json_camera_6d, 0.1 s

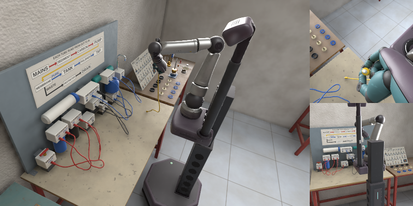R 9 -223 1336, -45 31 84, 89 27 38, 0, tips 16 44 106, 19 51 108, 7 45 62, -10 43 55, -22 42 50. Base. Camera 1161, 14 -78 -62
{"arm": {"position": [0.009, -0.223, 1.336], "rotation": [0.110, -0.912, 0.395, 0.886, 0.270, 0.377], "gripper": 0.000, "thumb": [0.016, 0.044, 0.106], "index": [0.019, 0.051, 0.108], "middle": [0.007, 0.045, 0.062], "ring": [-0.010, 0.043, 0.055], "little": [-0.022, 0.042, 0.050]}, "base": [0.000, 0.000, 0.000]}

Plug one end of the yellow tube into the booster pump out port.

{"arm": {"position": [-0.009, -0.205, 1.319], "rotation": [-0.064, -0.936, 0.345, 0.818, 0.149, 0.556], "gripper": 0.000, "thumb": [0.024, 0.072, 0.078], "index": [0.027, 0.022, 0.077], "middle": [0.007, 0.045, 0.062], "ring": [-0.010, 0.043, 0.055], "little": [-0.022, 0.043, 0.050]}, "base": [0.000, 0.000, 0.000]}
